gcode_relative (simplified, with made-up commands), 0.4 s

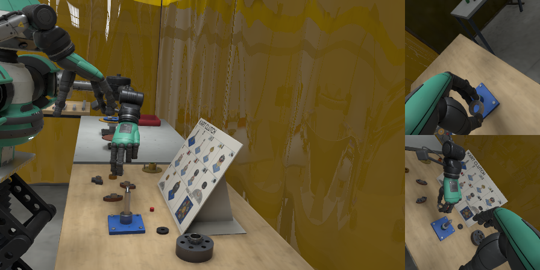R 319 -266 1194, 0 1 -100, 77 63 1, 96, tips 15 -12 123, 21 106 124, 4 106 125, -13 107 122, -28 104 102. L 382 -88 1002, 0 1 -100, -1 100 1, 23, tips 15 -27 124, 24 -64 126, 6 -64 125, -10 -42 56, -22 -42 51. Base. Camera 532 -1151 1337, 8 98 -20, 99 -6 9

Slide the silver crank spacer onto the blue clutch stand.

T2 G91 G1 X29.4 Y-58.5 Z0.4 A0.0 B0.0 C0.0 S8.0
